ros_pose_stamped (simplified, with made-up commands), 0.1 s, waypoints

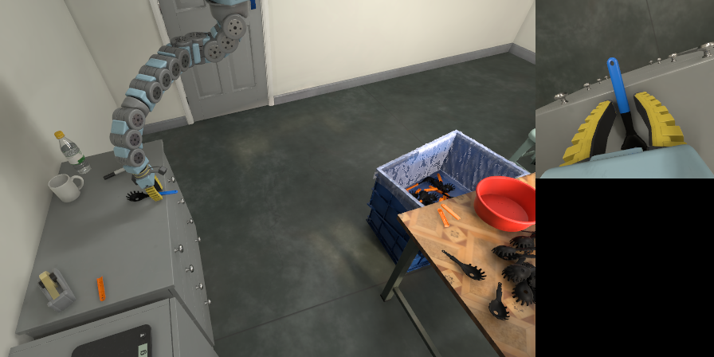R 694 217 828, -13 5 -99, 41 91 0, 33. Base. Camera 771 1172 1741, -38 -58 -72, -79 60 -7
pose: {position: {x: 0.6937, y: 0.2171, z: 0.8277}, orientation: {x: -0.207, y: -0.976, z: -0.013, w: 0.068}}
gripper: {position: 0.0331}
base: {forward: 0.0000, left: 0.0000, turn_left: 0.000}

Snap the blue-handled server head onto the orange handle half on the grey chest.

pose: {position: {x: 0.6940, y: 0.2151, z: 0.8227}, orientation: {x: -0.216, y: -0.976, z: -0.007, w: 0.037}}
gripper: {position: 0.0320}
base: {forward: 0.0001, left: 0.0000, turn_left: 0.000}
